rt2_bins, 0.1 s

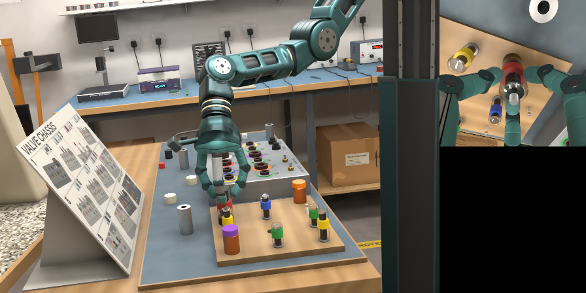R 620 -78 90, 0 -1 -100, -77 -64 0, 29, tips 0 -22 153, 20 12 153, -21 12 152. Base. Camera 1274 640 452, -65 -71 -26, -71 69 -10

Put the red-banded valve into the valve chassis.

0 128 128 129 128 128 128 233 128 135 125 121 124 124 133 125 124 128 128 128
